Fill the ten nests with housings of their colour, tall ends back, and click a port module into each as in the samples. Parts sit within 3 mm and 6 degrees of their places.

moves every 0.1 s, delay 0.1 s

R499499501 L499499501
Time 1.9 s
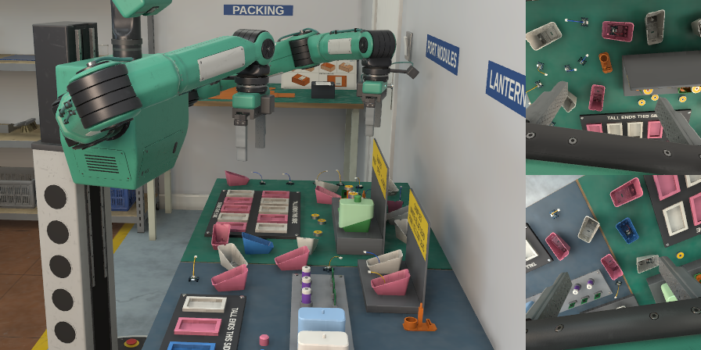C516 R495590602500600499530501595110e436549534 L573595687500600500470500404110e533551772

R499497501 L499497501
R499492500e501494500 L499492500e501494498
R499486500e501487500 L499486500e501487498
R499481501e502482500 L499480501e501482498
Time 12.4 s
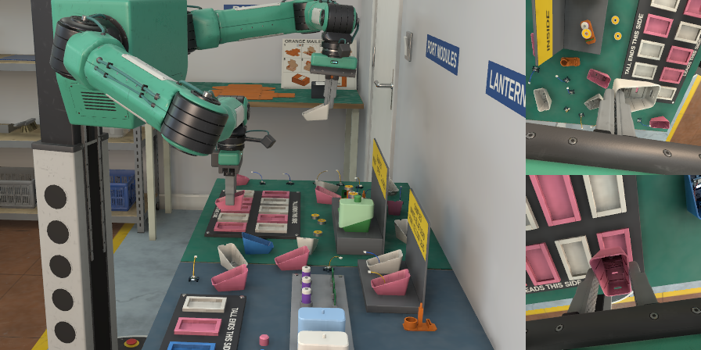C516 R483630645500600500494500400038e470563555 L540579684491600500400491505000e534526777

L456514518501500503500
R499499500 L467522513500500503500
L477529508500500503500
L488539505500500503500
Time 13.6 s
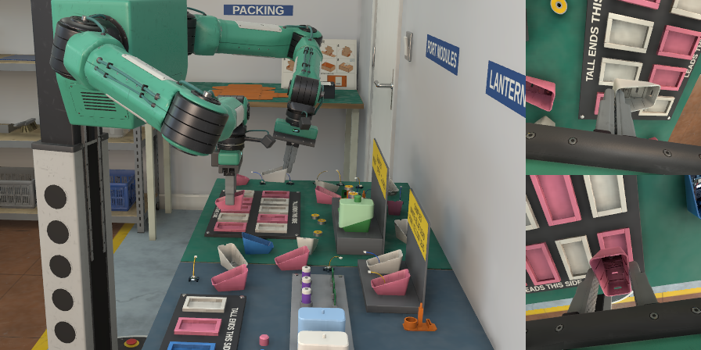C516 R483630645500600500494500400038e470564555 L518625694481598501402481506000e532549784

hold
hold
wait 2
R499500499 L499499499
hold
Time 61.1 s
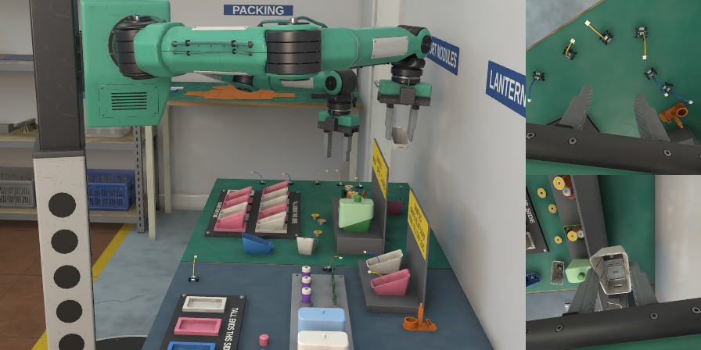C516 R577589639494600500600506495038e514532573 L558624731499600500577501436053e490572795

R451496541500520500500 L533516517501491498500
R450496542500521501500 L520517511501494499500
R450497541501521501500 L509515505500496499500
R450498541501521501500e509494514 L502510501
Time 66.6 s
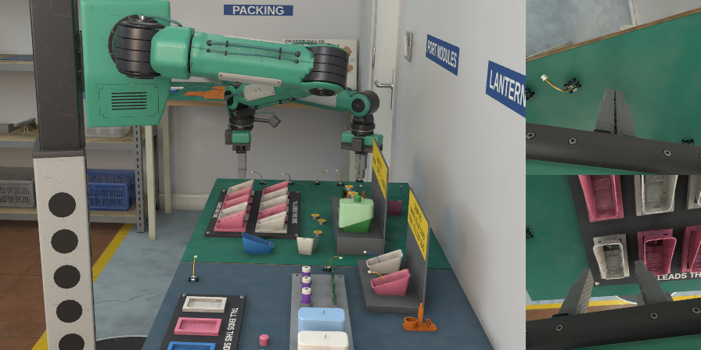C516 R490629709501600506500506400053e534548631 L574639738500600500588500452000e493575785

R516488453499478500500 L483466491500505500500e500487513
R518493448499474500500 L470474485500509500500
R519496446498471500500 L456482479500514501500
R519498446498469499500e479481441 L447489474500517501500
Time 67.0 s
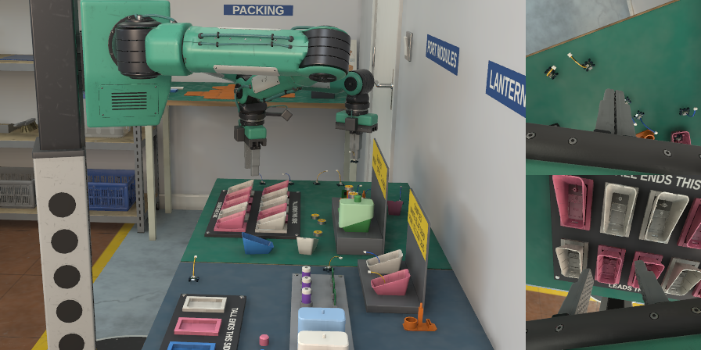C516 R497624690499600505532505405053e531537607 L567624735501600500583499445000e492570792

R519499447499468499500e474483445 L443493472500520501500
R519500447498469499500e471487447 L442496472500522501500
R519501447498469499500e465499444 L442499472500523501500
R519501448499470498500e459510444 L443499472500523501500
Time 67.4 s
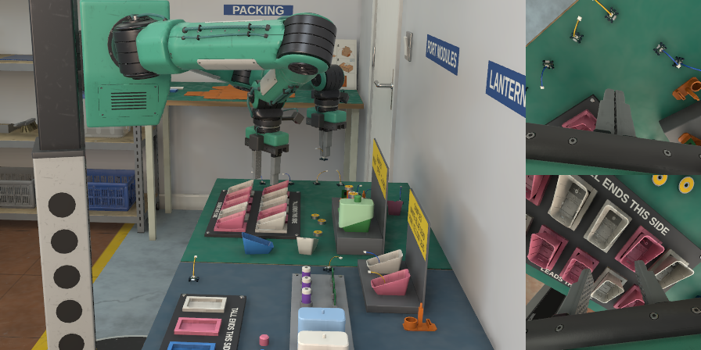C516 R505624666498600503572503430053e519530581 L543620723500600500564500423000e488573798

R518502448499473498500e455515447 L443501472500524501500
R518502451498478498500e458511457 L443501472500524501500
R515502459499483499500e465506470 L442502472499523501500
R511501469499488499500e474502480 L443504472499522501500
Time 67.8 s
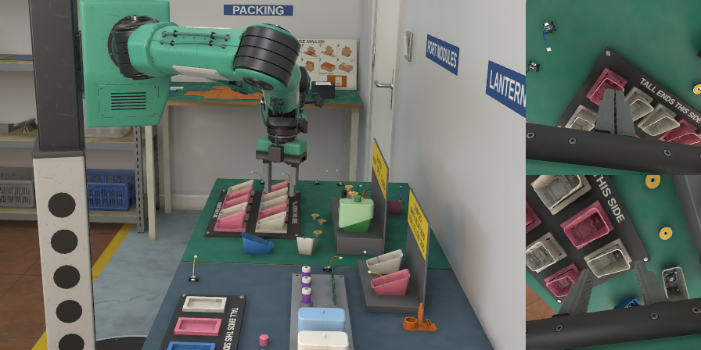C516 R512625645499600501592501461053e500535558 L522620712501600501537500407000e487575798

R508500480499492499500e483503487 L443507473500520501500e505509482
R505500489e490504493 L449509476500516501500e504509481
R501500495 L458513480500512500500
L471516486500508500500
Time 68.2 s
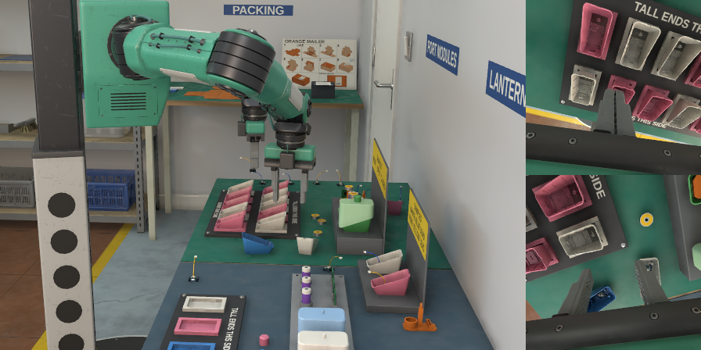C516 R517625632500600500597500476053e490537551 L495623699500600500503500400000e488579791

L483516493499505501500
L492512498499503501500
hold
hold
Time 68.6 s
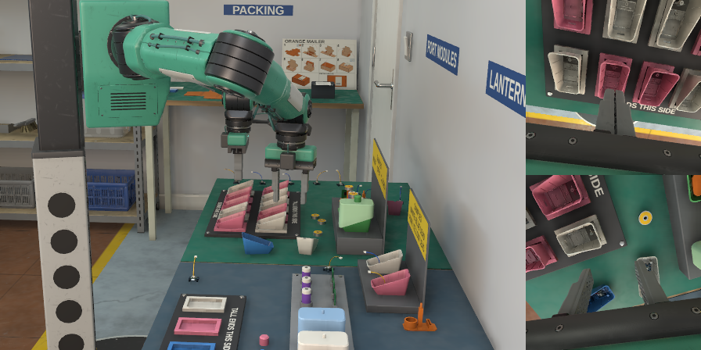C516 R518625632500600500597500476053e490537550 L486630695500600500494500400000e487584788

hold
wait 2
R499499502
L500500502
hold
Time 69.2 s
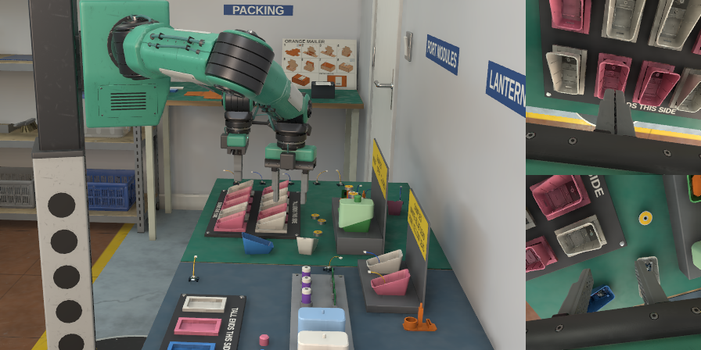C516 R518625632500600500597500476053e490537551 L486630694500600500494500400000e487584788

L499499501
hold
L498500501
L497505502500499499500
L497511502500498499500
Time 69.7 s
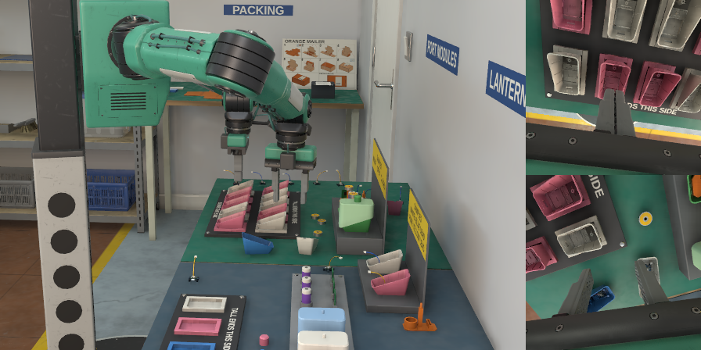C516 R518625632500600500597500476053e491537551 L486631695500600500494500400000e487584788

L498517502
L499520501
L498517501
L499510501500500500500
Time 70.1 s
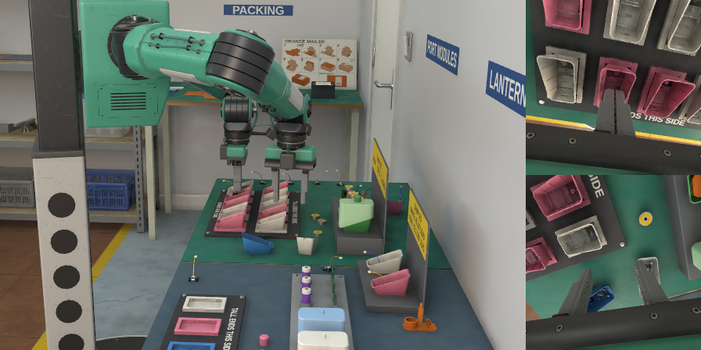C516 R518625632500600500597500476053e491537551 L486638695500600500496500400000e485588788

L499505500
hold
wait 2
L499500501
R498499501500499500500 L499501501
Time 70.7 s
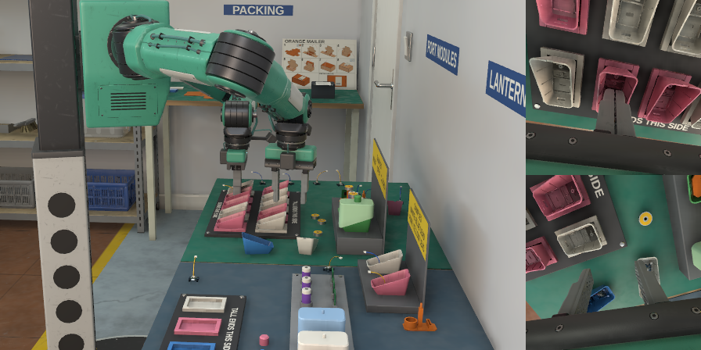C516 R518626632500600500597500476053e491537551 L486641695500600500496500400000e484589788

L499503501
L499504501
L499505501
L499506500
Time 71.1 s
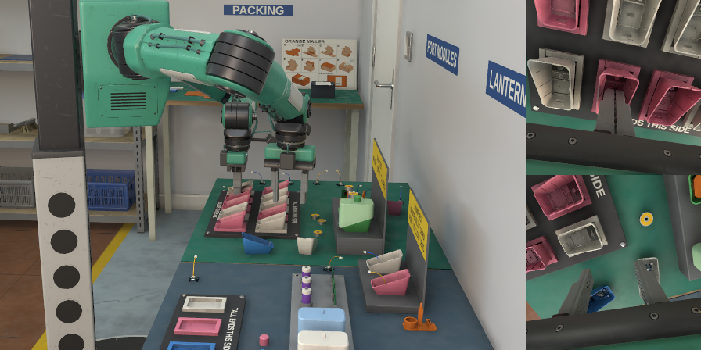C516 R517626632500600500597500477053e491537551 L486642695500600500496500400000e484590789

L499508501
L499510501
L499511501
hold
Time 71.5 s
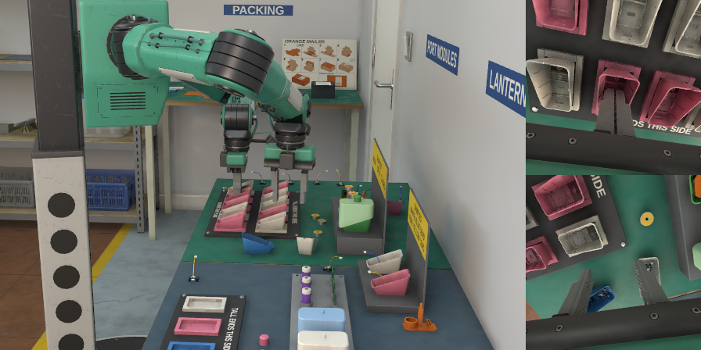C516 R517625632500600500597500477053e491537551 L486643695500600500496500400000e483590789

hold
L499505501e501499499
L499501501
L499499501
R499498501 L499497500
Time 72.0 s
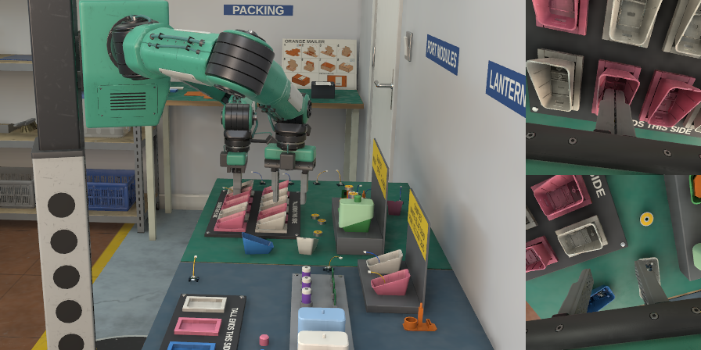C516 R517626632500600500597500477053e491537551 L486643695500600500496500400000e484589789

hold
hold
L499499501
hold
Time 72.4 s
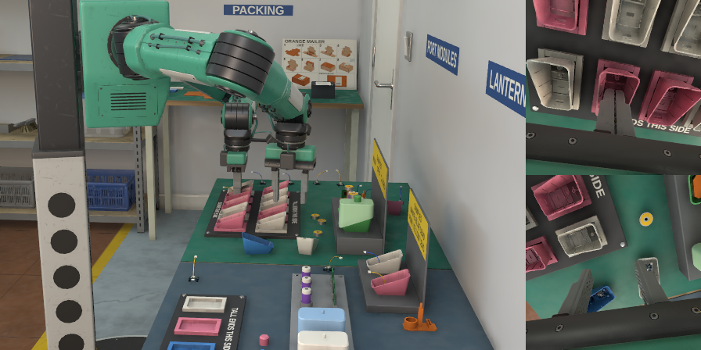C516 R517625632500600500597500477053e491537551 L486642695500600500496500400000e484589788

hold
L499500501
L499501501
hold
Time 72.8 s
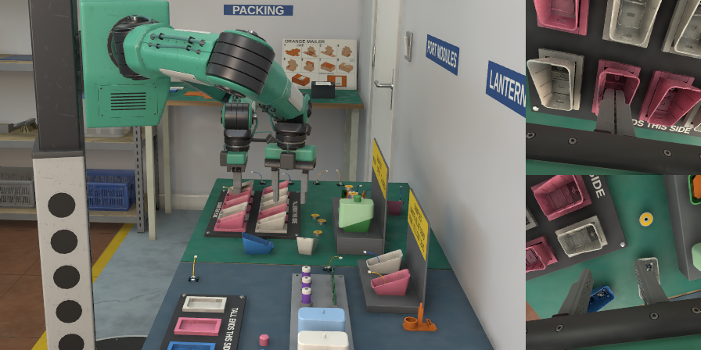C516 R517625632500600500597500477053e491537551 L486642695500600500496500400000e484589789

L499500500
L499500500
hold
hold
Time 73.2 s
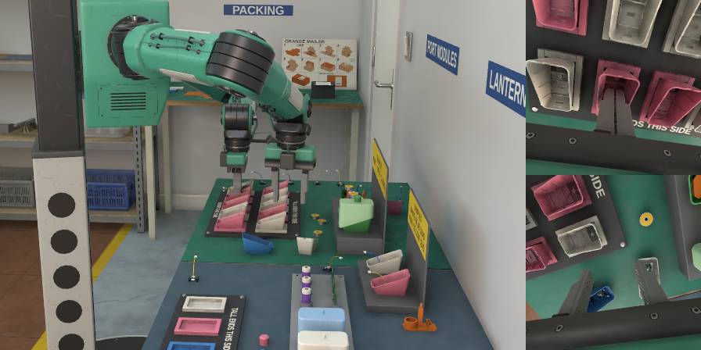C516 R517625632500600500597500477053e491537551 L486643695500600500496500400000e484589789

R499499501500500500467 L499499501500500500510
L499499501500500500508
hold
hold
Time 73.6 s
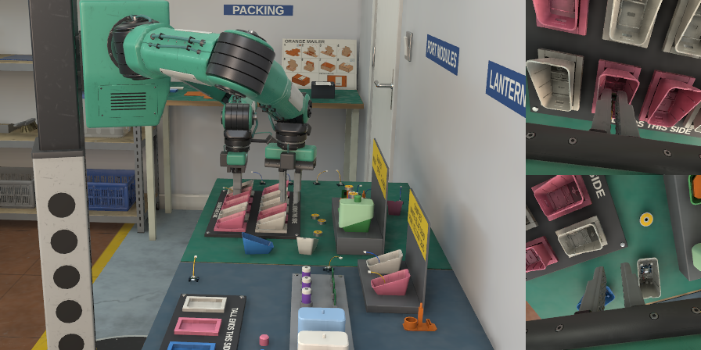C516 R517625632500600500597500477020e491537551 L486642695500600500496500400007e484589789

hold
R499493500 L499494500
R499483500 L499485500
R499469500500500499500 L499476501500499500500
R499455501 L500469503500498500500
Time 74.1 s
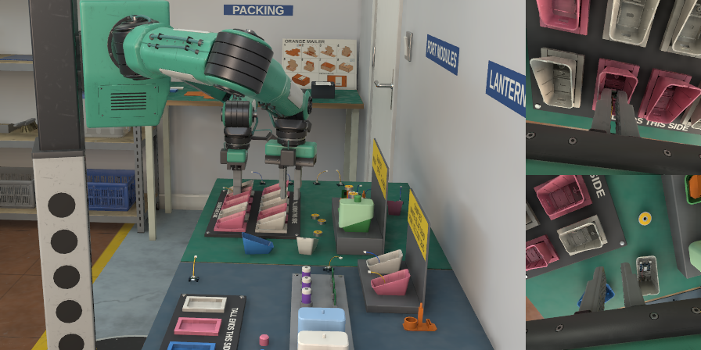C516 R518622632500600500597500477020e489536550 L486639695500600500496500400007e485588788

R499451501499500499500 L506469510500495500500
R500453501499500498500e493488496 L513474519500492500500
R505460507e503486503 L521481529500488500500
R513468515 L528487539500483500500
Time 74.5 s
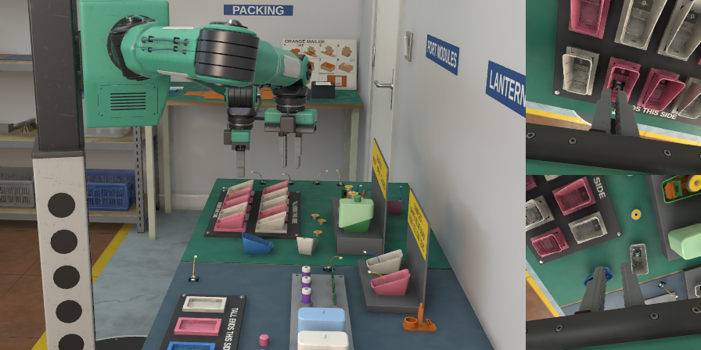C516 R518602632502600500597498477020e485532547 L489627699500600500503500400007e486583792

R524477525499500499500 L532493544500479500500
R534484534499500498500 L534496545500477500500e484490534
R540489539499500498500 L534498546501476500500
R542493540500500498500e541484542 L534500545501476499500
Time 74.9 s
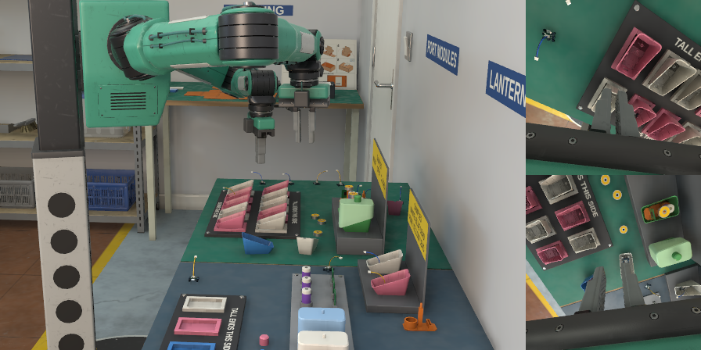C516 R528591642504600499597496477020e497525556 L503623718500600500533500406007e479578808

R542496541500500497500e538486544 L532503544500478499500
R542497541500500496500e535491546 L530506543500480500500
R542498542500500497500e532495546 L526512537500483500500
R543499542500500497500e530497549 L520517528500488499500
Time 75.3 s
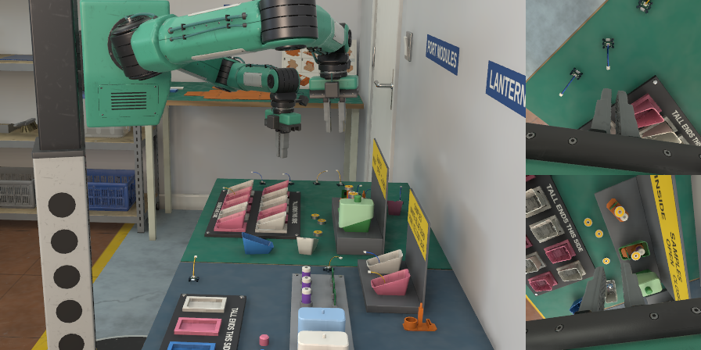C516 R548590660507600498597493477020e513519575 L518625737499600500563500422007e472576818

R544500541500500496500 L513517518500492499500
R543501541500500496500 L505515509500495499500
R543502540500500497500 L501510503
R543503540499500497500
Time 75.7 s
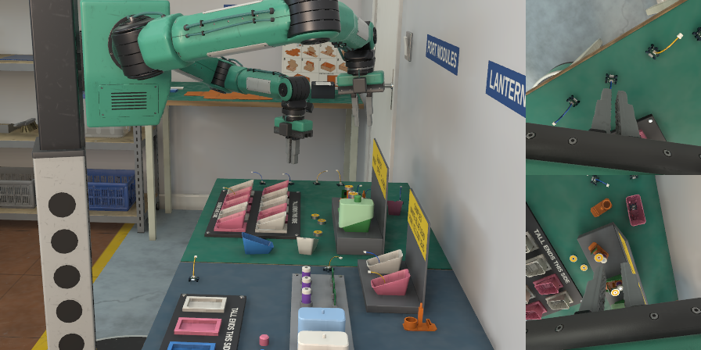C516 R568590679511599497597489477020e525518597 L525632746500600500574500432007e468578821

R541506538499500496500
R538509536
R532514529500500497500e509514545
R524520521e505514535
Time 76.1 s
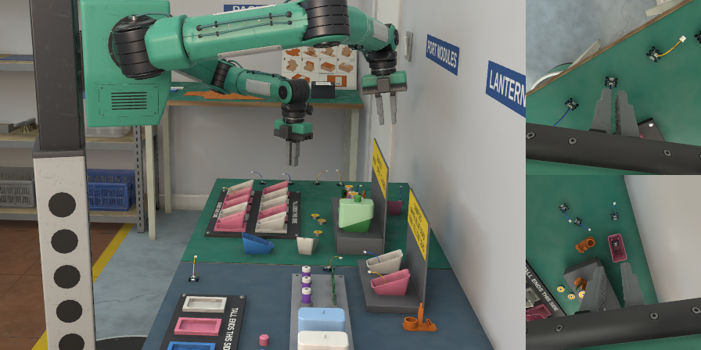C516 R586592696514599496596486477020e532522619 L525633747500600500574500432007e468578821

R515528512500500497500
R507538504
R502547499500500498500
R501553498500500498500
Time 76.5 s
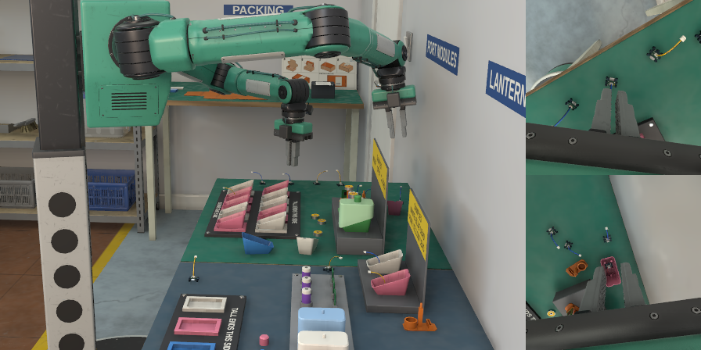C516 R593605703516599496596483477020e534529630 L525633747500600500574500432007e468579821

R499551499500499498500
R499543500
R499531499500500499500
R499521499
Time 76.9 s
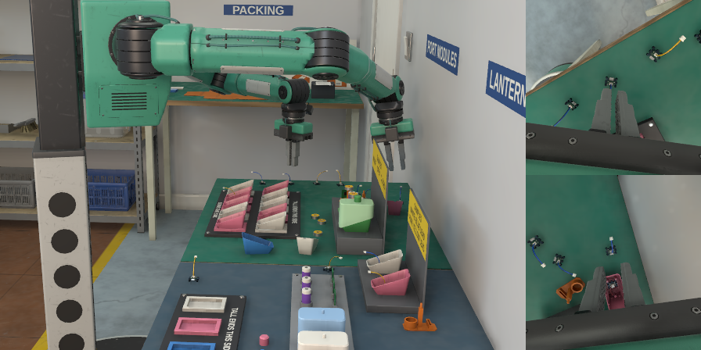C516 R594627703518598495596481478020e534541633 L525633746500600500574500432007e468579821

R499511499500500499500
hold
hold
hold
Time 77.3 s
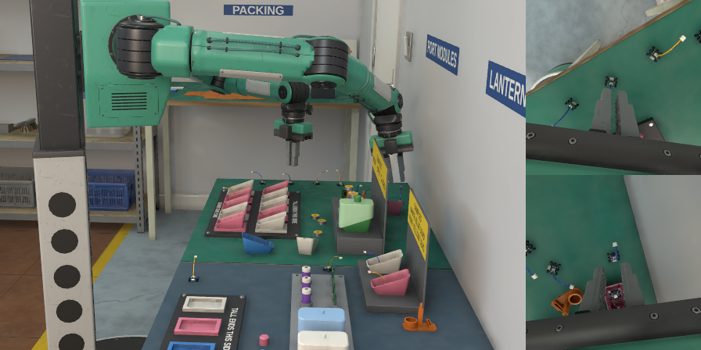C516 R594633703519598495596480478020e534545634 L525633746500600500574500432007e468579821

hold
hold
R499499499 L499499499
R499499498 L499499498
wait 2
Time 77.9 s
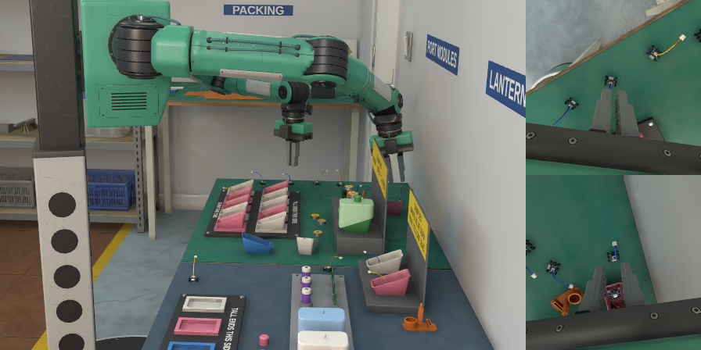C516 R594633702519598495596480478020e534545634 L525633746500600500574500432007e468579821

L499500500501499500513
R502499496 L498506501501498500500
R505500492 L497514502500497500500
R504505492501501500500 L497520502
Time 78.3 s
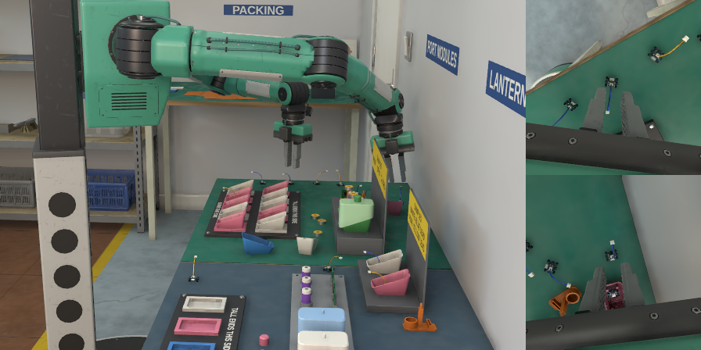C516 R595633701519598495596480478020e534545634 L524635746500600500575500434020e468579821

R502510496 L498523501
R501513498 L499518500
R499513499 L499511499
R498512500 L500504499
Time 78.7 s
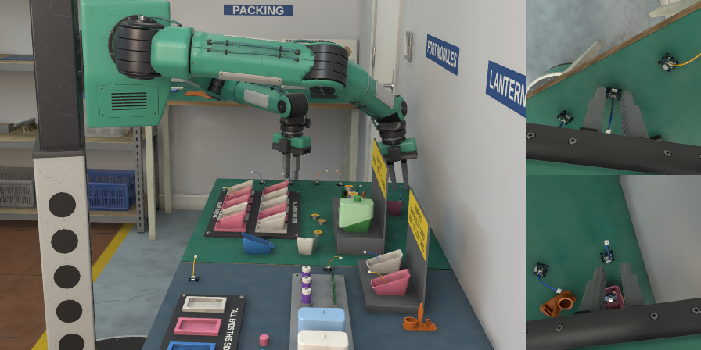C516 R596638700519598496595481477020e534548633 L524644747500600500576500435020e466583820

R499512500
R499512500 L499499500
R499509500
R499504499
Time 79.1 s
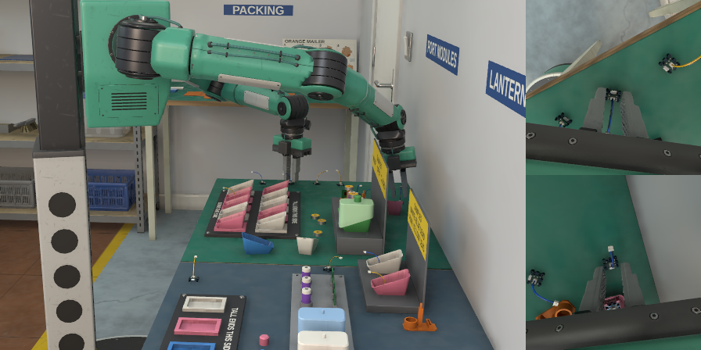C516 R596644700519598496595481477020e534552635 L524645747500600500576500435020e466584820

hold
hold
hold
R499499500500500500480 L499499500500500500480
hold
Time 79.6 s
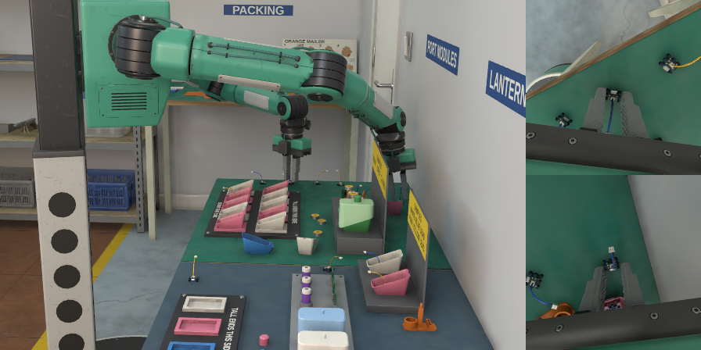C516 R596645700519598496595481477020e533552635 L524645747500600500576500435020e466584820

hold
hold
R499493499 L499494499
R499484499 L499484499e505491501
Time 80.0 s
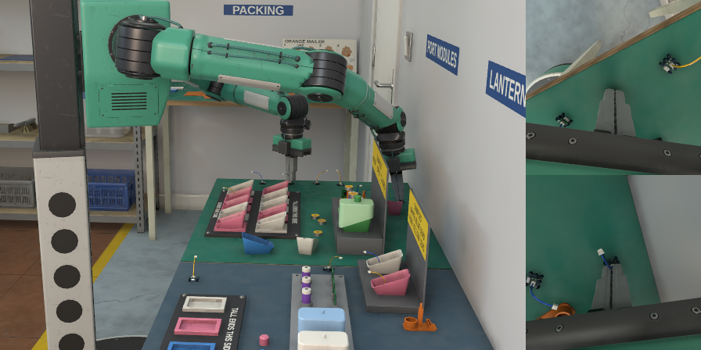C516 R596645700519598496595481477000e533552635 L524645747500600500576500435000e466584820

R499475499 L500473500
R499469500 L499464500
R499467500500499500500 L495463495500503500500
R499466499500497500500e501480496 L488468489500508500500
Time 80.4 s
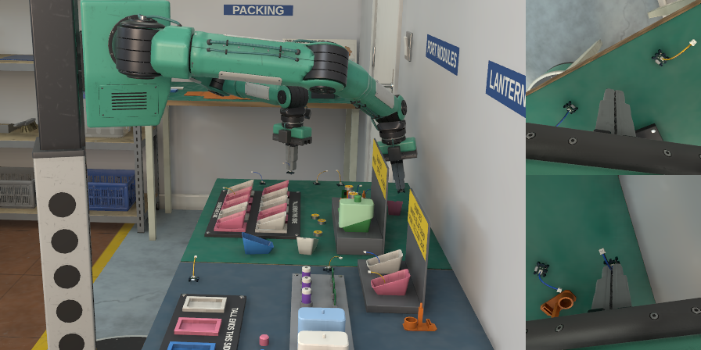C516 R596636700519598496595481477000e534547633 L524634747500600500576500435000e467579821

R499467499500496500500 L479477481500514501500
R499466500500495501500 L470484472500520501500
R498466500500494501500 L463490465500525500500e511498489
R499466499500494501500 L459495462500529500500e513499485
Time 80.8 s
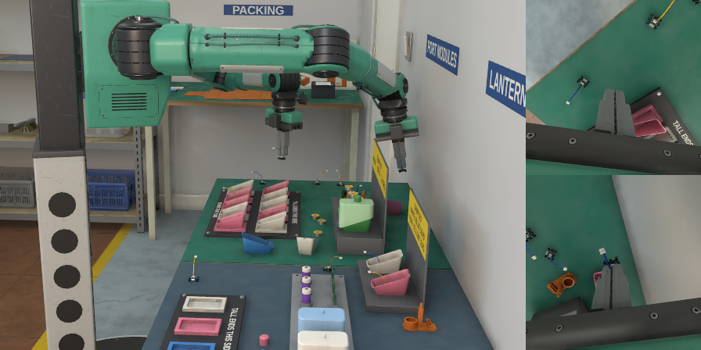C516 R596621700519598497597481483000e534538630 L516624739500600500561500421000e470576820

R499467499500493501500 L457500461500531501500e515503481
R499468500500492501500 L457503461500531501500
R498467500500492501500 L461505465500526500500
R499466500500492500500 L468509471500520500500
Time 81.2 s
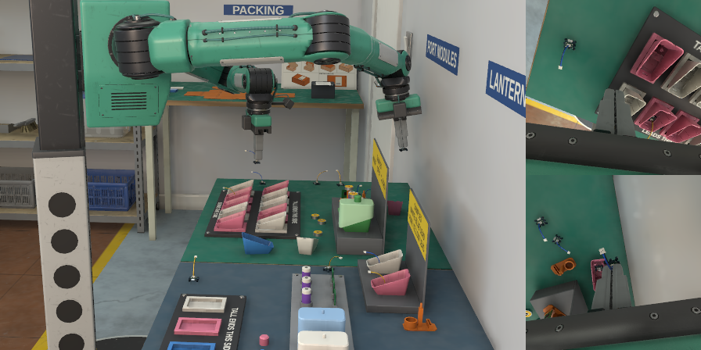C516 R596606700518598499598482493000e534531627 L497623722500600500519500402000e477577812

R494468497500491500500 L476513479500514501500
R486472493500490501500 L486513488499508501500
R475477485499489502500 L494510495499503500500
R463482477499486502500 L498505499500501500500
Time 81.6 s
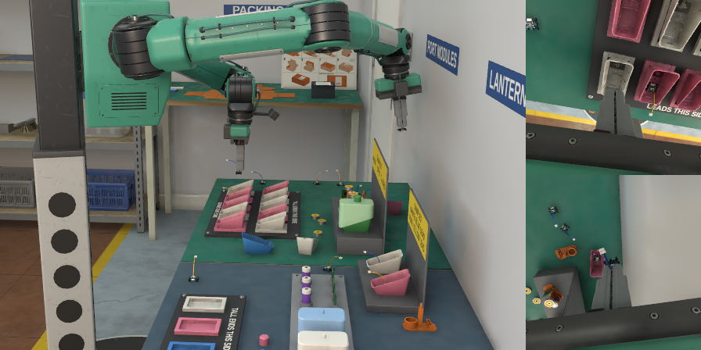C516 R594594699517599501598483505000e533524622 L487628713500600501497501400000e480582804

R454487471500483502500 L499500500
R449492467500481502500
R448495467499480503500e483495454
R447497467498479503500
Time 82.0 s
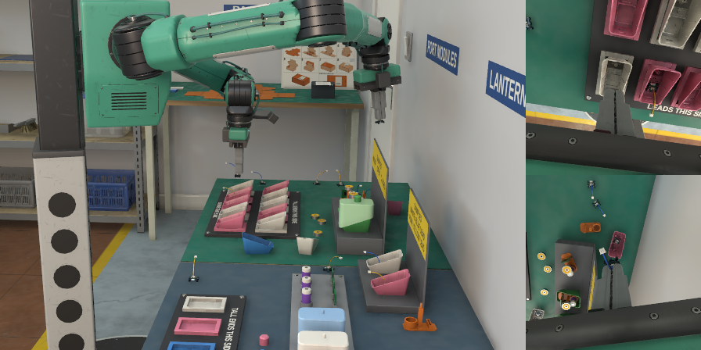C516 R575587687514599505594486531000e527520601 L486630712500600500495500400000e480582804

R447498468498479503500
R447499467498478503500
R448500467498478503500e477503461
R447501467498479502500e475503463
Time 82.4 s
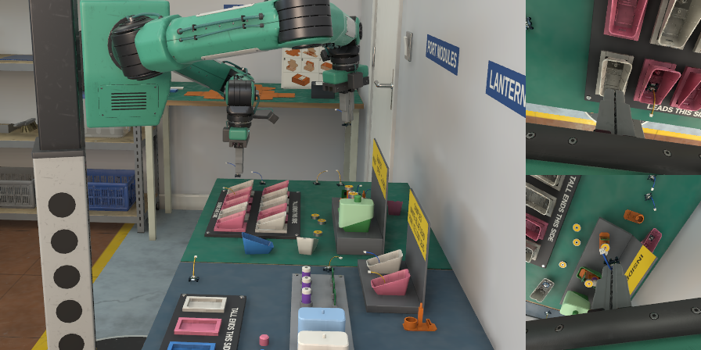C516 R552586672508599506579490560000e518520582 L487630712500600500495500400000e480582804

R447502467498479502500e473506463
R447503467498480502500e472510466
R448505467497481502500e471510467
R451507469497482502500e471510470
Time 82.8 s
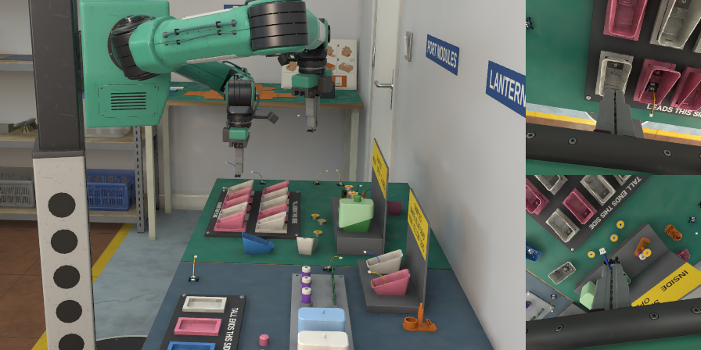C516 R529587657505600506556493582000e506522565 L487630712500600500495500400000e480582804

R458512474498484502500e474512476
R466518479498486502500e479513481
R476526485498488501500
R487534493499489500500
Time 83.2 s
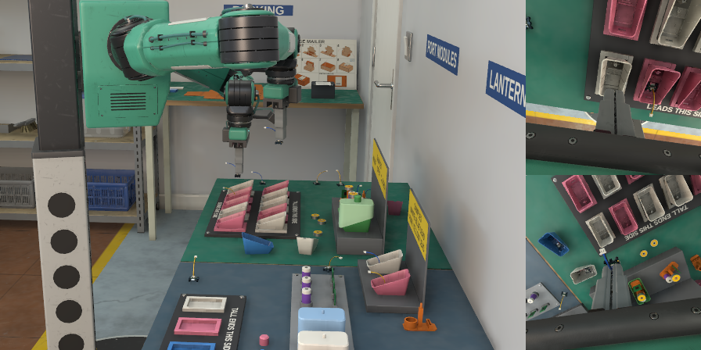C516 R511593645501600503534496594000e493528553 L486630712500600500495500400000e480582804

R494543497498489501500
R498551499498488501500
R498551501499488500500e514514509
R498545501499491500500e514512509
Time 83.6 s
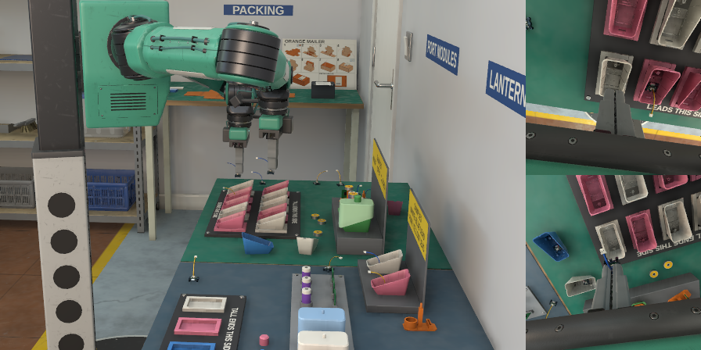C516 R508612643500600501516499599000e495535554 L487630712500600500495500400000e480582804

R498534501499494500500e512510508
R499523500500496499500e508507506
R499511501500498499500e503504503
R499504500
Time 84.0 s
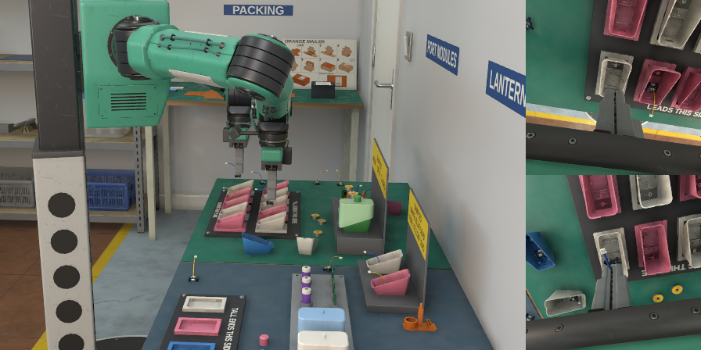C516 R507628643500600500506500600000e499539557 L487630712500600500495500400000e480582804

hold
R499499501
hold
hold
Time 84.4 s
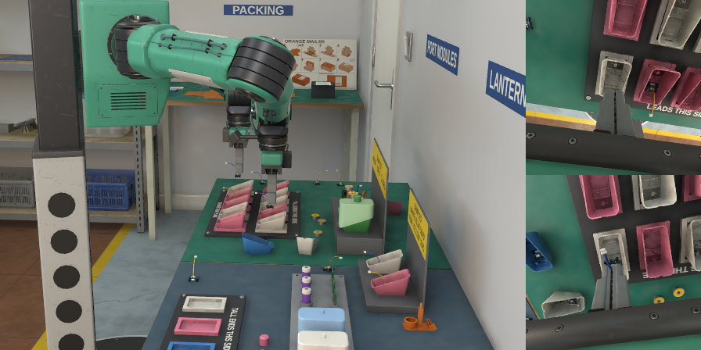C516 R507629643500600500505500600000e500540558 L487630712500600500495500400000e480582804

hold
R499499501 L498499502
hold
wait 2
R497500500500507500500 L500506501
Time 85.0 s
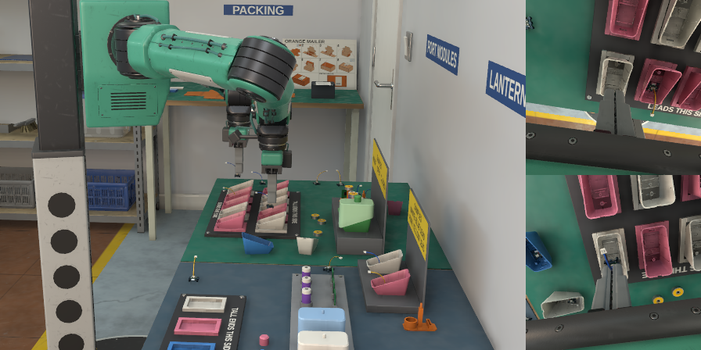C516 R508629643500600500505500600000e500540558 L486630712500600500495500400000e479582805

R495503499500512500500 L501513501
R496515499500509500500 L500519501
R498525500 L499521500499501499500
R499524501 L498518500
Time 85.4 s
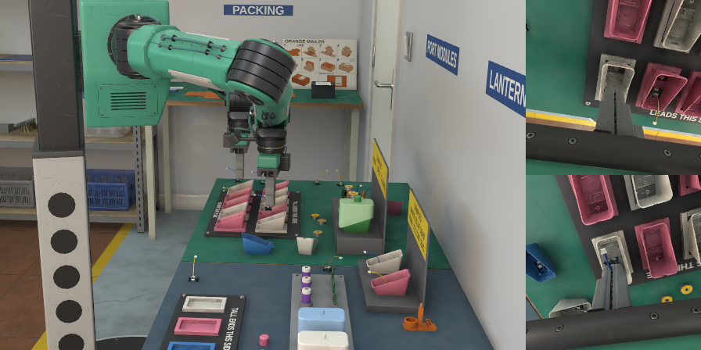C516 R507632643500600500517500599000e500542558 L487635712500600500495500400000e478584805

R499516501 L499511501500500500500
R499507501 L499505501
hold
hold
